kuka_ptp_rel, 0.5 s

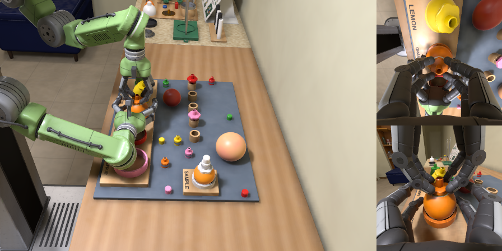R joints 6 -26 53 44 119 -108 15, 412 16 947, 9 99 -10, 100 -9 1, 98, tips 18 -57 147, 18 57 146, -18 42 149, -18 -41 149. L joints -28 -20 63 71 62 -150 -91, 413 20 975, 0 -1 -100, 100 -2 0, 16, tips 19 16 145, 18 -17 145, -18 -16 146, -18 16 146. Torso joints 807. Base. Camera 519 -843 1604, 6 76 -65, 100 -3 6

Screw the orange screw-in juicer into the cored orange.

R: PTP_REL {A1 0.00, A2 0.49, A3 -1.23, A4 0.96, A5 0.01, A6 -0.03, A7 0.24}
R: GRIP(98.1)
L: PTP_REL {A1 -0.02, A2 3.38, A3 -7.00, A4 5.22, A5 3.59, A6 -4.25, A7 -48.38}
L: GRIP(1.3)
SET_torso({t1 0.9})
